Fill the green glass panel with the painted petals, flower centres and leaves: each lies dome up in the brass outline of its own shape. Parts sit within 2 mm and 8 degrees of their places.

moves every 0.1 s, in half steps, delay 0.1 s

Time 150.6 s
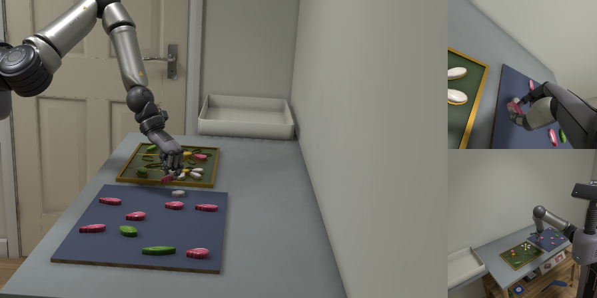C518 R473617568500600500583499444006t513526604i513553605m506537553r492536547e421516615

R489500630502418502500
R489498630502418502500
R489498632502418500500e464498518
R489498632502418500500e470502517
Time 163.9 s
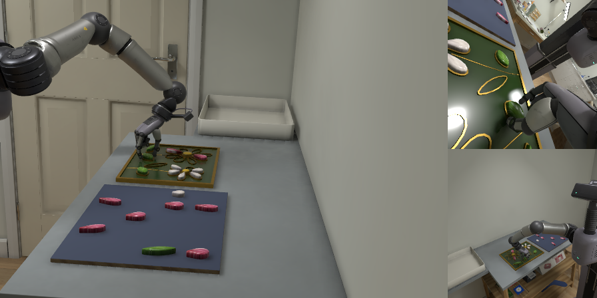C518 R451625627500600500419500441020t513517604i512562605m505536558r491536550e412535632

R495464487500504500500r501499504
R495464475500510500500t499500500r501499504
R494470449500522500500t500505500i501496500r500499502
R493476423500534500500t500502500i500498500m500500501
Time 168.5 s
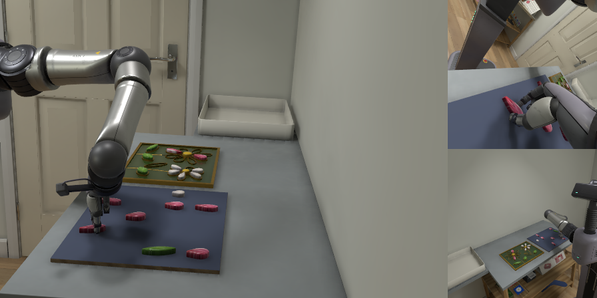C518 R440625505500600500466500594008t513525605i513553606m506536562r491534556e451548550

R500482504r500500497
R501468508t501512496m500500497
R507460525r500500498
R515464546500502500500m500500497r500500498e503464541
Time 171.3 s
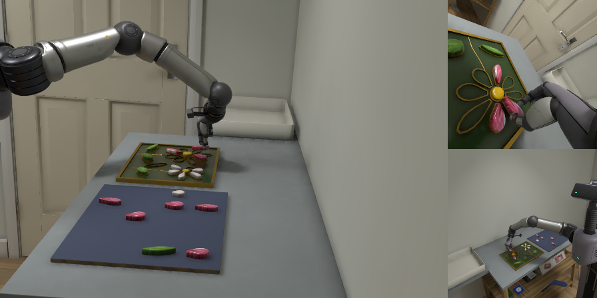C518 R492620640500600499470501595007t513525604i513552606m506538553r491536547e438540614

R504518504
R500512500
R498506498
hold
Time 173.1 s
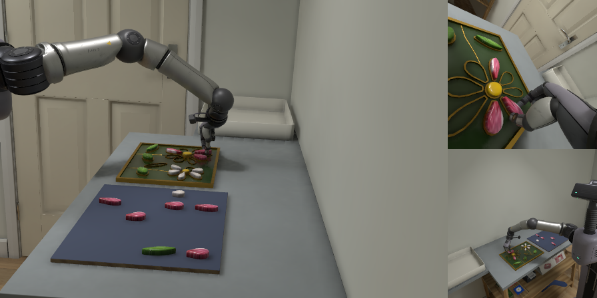C518 R494624642500600500471500596007t513525604i513552606m506538553r491536547e439544613

R498504500
R498504500
R498504500
Rt501506499i501494499
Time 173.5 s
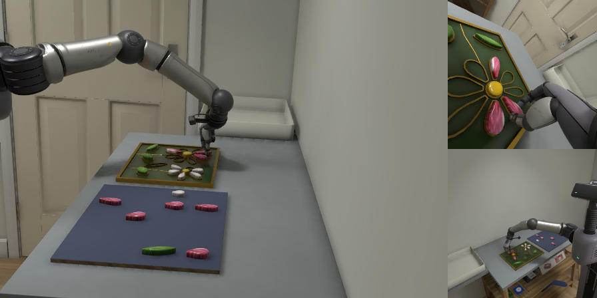C518 R494625642500600500471500596007t513525604i513552606m506538553r491536547e439545613

Rt500499500i500499500
Rt500498500i500501500
Rt500498500i500503500
Rt500497500i500504500
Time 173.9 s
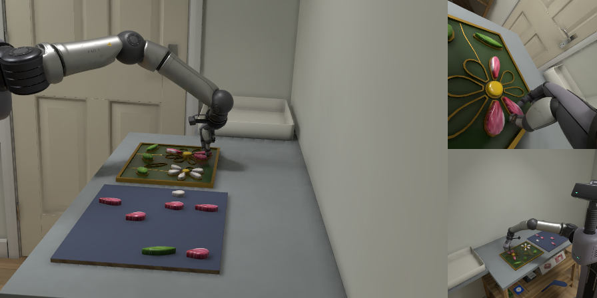C518 R494625643500600500471500596010t512523605i513553606m506538553r491536547e439545613

hold
Rt500499500i499503500m500500501
Rm500499504r500499504
Rm500498506r500498505
Ri500500499m500499506r500498506
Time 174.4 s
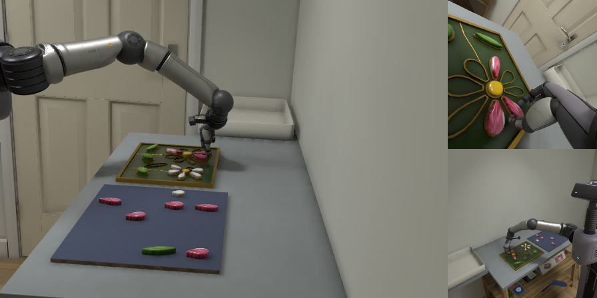C518 R494625642500600500472500596014t512521604i512557606m506537554r492535547e439545613

R498490500m500500504r500499505
R498476500m499501503r500500504
R497464494m499500502
R494462483m500500502
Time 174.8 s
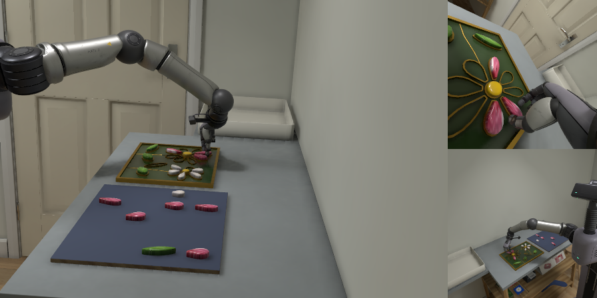C518 R494624643500600500471500596013t512521604i512558605m506536560r492533554e439544613

R492466463500502500500t500493500i500506500
R489472438500504500500
R486480410500508500500
R483488383500510500500
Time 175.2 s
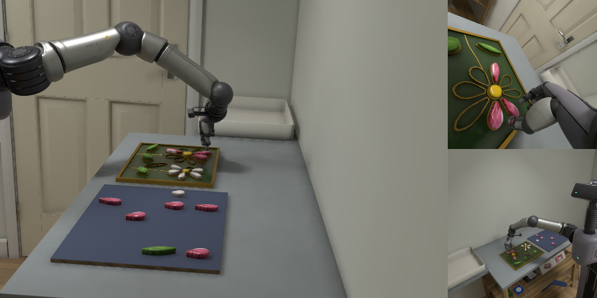C518 R493618637500600500473500596020t512517605i512562605m506536562r492534555e438538613

R481494367498510500500
R480496357498510500500m500500501e516464451
R478498355500510502500
R478498355500512502500
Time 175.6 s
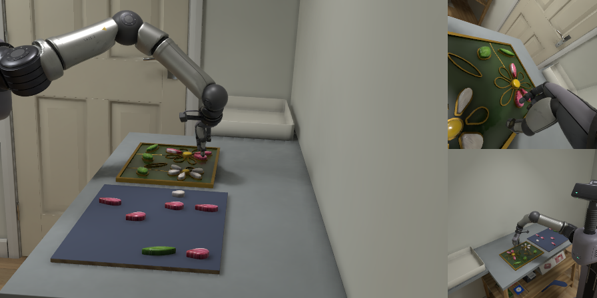C518 R490617615501600500478500598023t512515604i512564605m506536562r492534555e439531607

R477498352500512502500
R478498355498512500500
R478498355498510500500
R478498355498510500500
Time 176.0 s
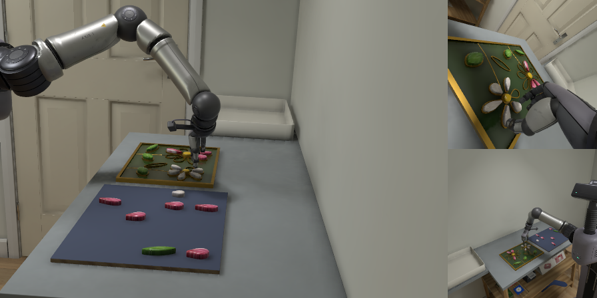C518 R487616590500600500486500599023t512514604i512564605m506536563r492534555e443528597

R479498353500510500500
R478498355500512500500
R480502359500510500500e525522418
R480506371498510500500e521526420
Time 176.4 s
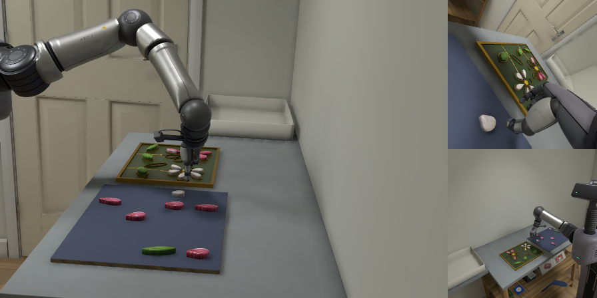C518 R483616564500600500492500600023t512514604i512564605m506536563r492534555e448530585

R482512391500508500500
R485516416498506500500
R490516445500504500500
R495514469
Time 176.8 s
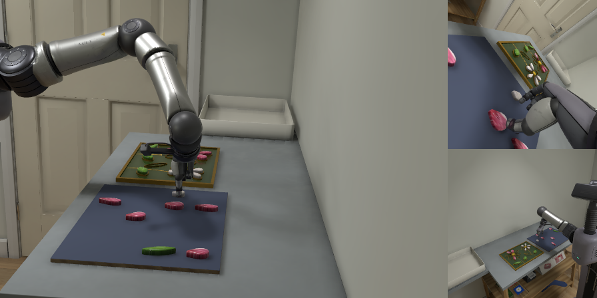C518 R480618544500600500497500600023t512514604i512564605m506536563r492534555e451535572

R497508488
R498504498
hold
hold
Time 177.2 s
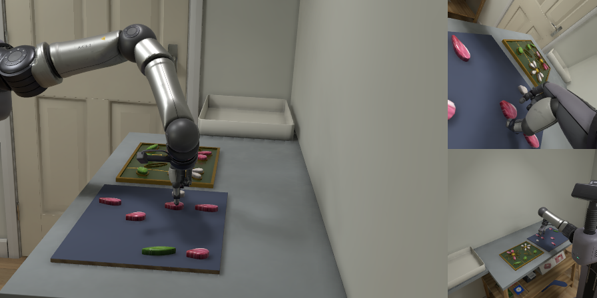C518 R480620539500600500498500600023t512514604i512564605m506536563r492534555e452537569

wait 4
R500498504
hold
hold
hold
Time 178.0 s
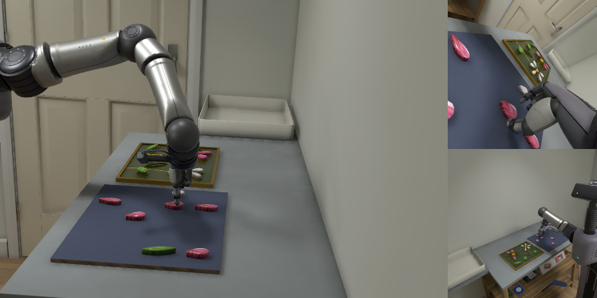C518 R480620540500600500498500600023t512514604i512564605m506536563r492534555e452537569

hold
R498508500498502500500t501503500i501498500
R498514500t501508499i501494499m500500498r500500499
R498520502t500502500i500498500m500501500r500501500
R498518502500502500500t500505499i500495500m500500499r500500499
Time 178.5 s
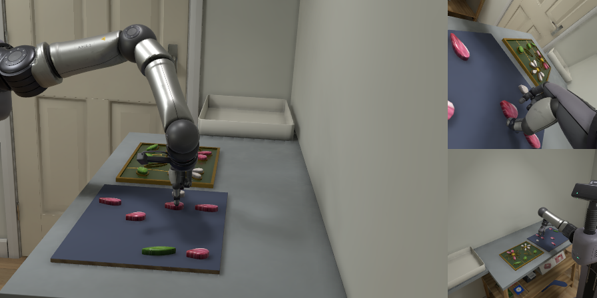C518 R480622540500600500499500600019t513517604i513562605m506536562r492534555e452537569

R498514502t500497501i500502501m500500501r500500501
R498508500t500502500i500498500
Rt500503500i500496500
Rt500505500
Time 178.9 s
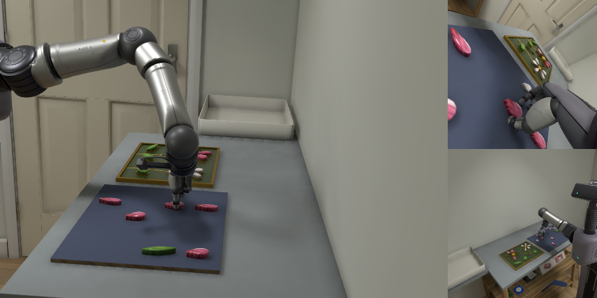C518 R480624540500600500500500600017t513518605i513560605m506536562r492534555e452538568

Rt500504500i500496500
Rt500502500i500498500
Rt501506498i501494498m500500498r500500498
Rt501510497i502490497m500500497
Ri501490497r500500497
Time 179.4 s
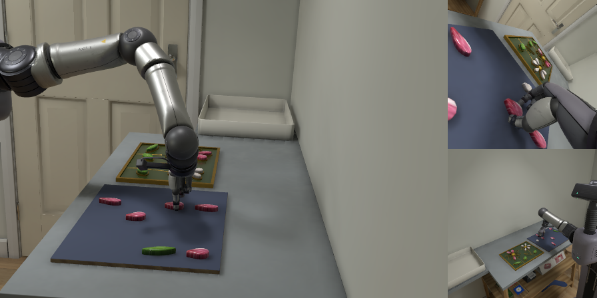C518 R480625540500600500500500600013t513522605i513557605m506536562r492534555e452538568

R498496502t500511498i501490498m500500497
R498482504m500500497r500500498
R497468506500502500500r500500498
R498460518500512500500t501510497m500500497r500500498
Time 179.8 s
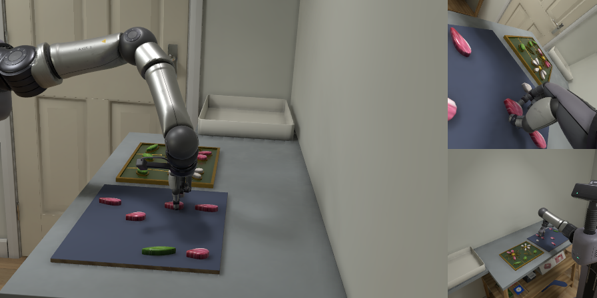C518 R480624540500600500500500600011t513523604i513556605m506536558r492534552e452538568

R496462536500524500500
R495472560500540500500i501489497m500500497r500500498
R495480580500552500500
R493488600500564500500e465442575
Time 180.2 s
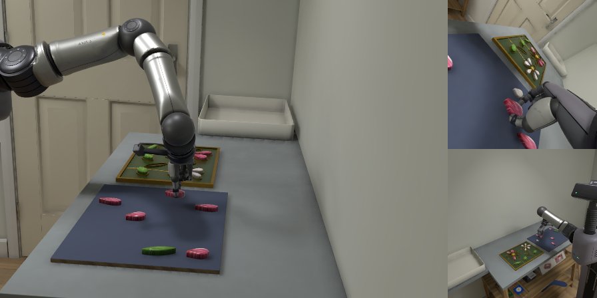C518 R480618545500600500512500599011t513523604i513556605m506536555r492534550e450533575

R491494612500574500500m500501499r500501498
R491496618500578500500
R490498620500580500500
R489498617500580500500
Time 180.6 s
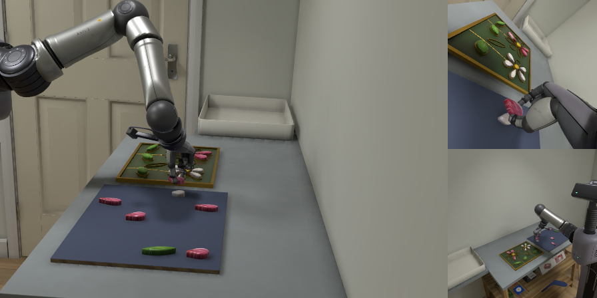C518 R479617563500600500552500586012t513523604i512556605m506537553r492535548e443523589

R489498617500580500500r500501499
R489498617500580500500
R489498617500580500500
R489498617500580500500
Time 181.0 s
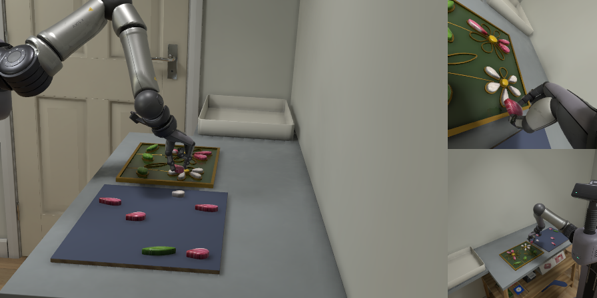C518 R478617584500600499586500551012t513523604i512556605m506537553r492536547e429515606

R489498617500580498500
R491498618500580498500
R489500617500580498500
R490504610500576500500
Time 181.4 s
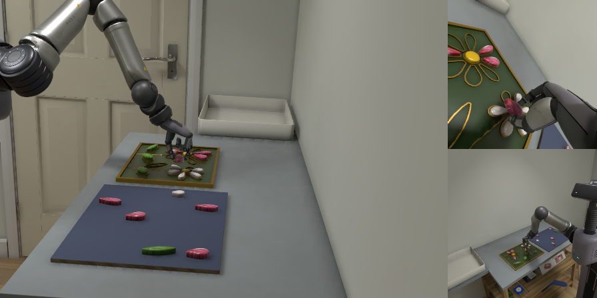C518 R476617605500600499600500505012t513523604i512556605m506537553r492536547e411514620

R489510599500568500500
R491516579500554500500
R491522559500540500500
R494524534500524500500
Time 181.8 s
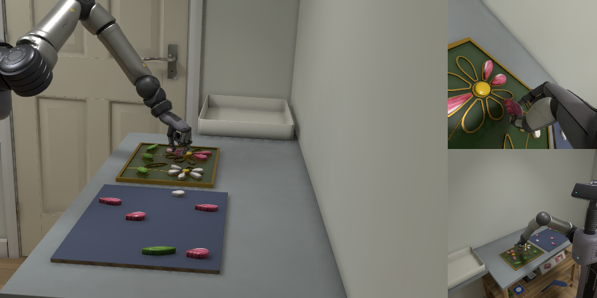C518 R475618623500600500593500463012t513523604i512556605m506537553r492536547e402520628

R496522516
R500516504
R500512500
hold
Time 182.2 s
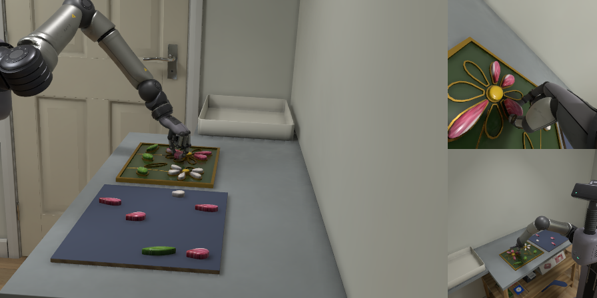C518 R474622627500600500589500453012t513523604i512556605m506537553r492536547e401525631

hold
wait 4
R496498498
hold
hold
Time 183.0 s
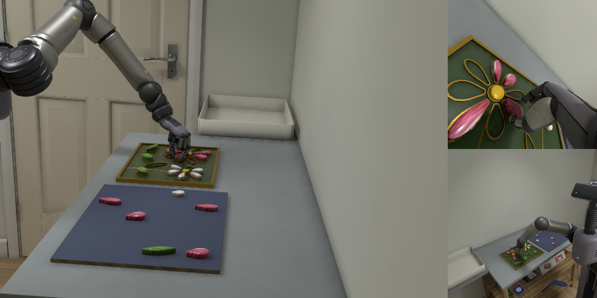C518 R474624627500600500589500454012t513523604i512556605m506537553r492536547e402525631

R498496500500502500500
hold
hold
R498500500500502500500
